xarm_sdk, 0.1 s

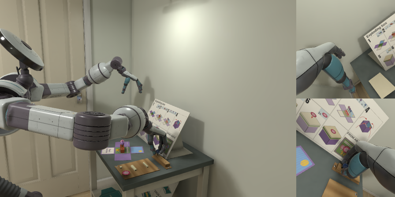R 822 -195 852, 6 -8 -99, 99 14 5, 15, tips 22 37 154, 34 73 155, 9 71 155. L 834 370 1098, 0 0 -100, -100 0 0, 119, tips 22 14 152, 30 -130 154, 6 -130 154. Base. Camera 351 -1244 1400, 35 91 -21, 93 -36 2
right.set_servo_cartesian([822.4, -194.9, 851.8, 177.2, 5.1, 97.6])
right.set_gripper_position(109)
right.move_thumb(21.7, 36.8, 153.6)
right.move_index(33.5, 73.5, 154.6)
right.move_middle(9.4, 71.5, 154.8)
left.set_servo_cartesian([833.9, 370.3, 1098.1, -179.8, 0.0, -90.0])
left.set_gripper_position(850)
left.move_thumb(21.6, 13.6, 151.9)
left.move_index(29.9, -129.6, 153.6)
left.move_middle(5.8, -130.2, 154.5)
base.move(0.0, 0.0, 0.0)

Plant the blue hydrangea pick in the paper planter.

right.set_servo_cartesian([822.4, -194.9, 852.8, 177.2, 5.1, 97.6])
right.set_gripper_position(2)
right.move_thumb(21.6, 44.8, 151.6)
right.move_index(33.5, 69.8, 153.7)
right.move_middle(9.3, 70.7, 153.9)
